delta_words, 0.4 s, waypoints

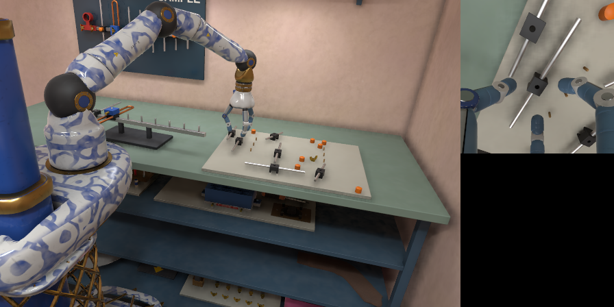R 61 430 1168, -1 100 0, 96 1 -26, 59, tips 0 -38 147, 33 19 146, -32 19 147. Base. Camera 500, 2 41 91, 100 -6 0

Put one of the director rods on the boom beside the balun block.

R left 1 down 30 near 1 close 17t500509500i493496501m509495500
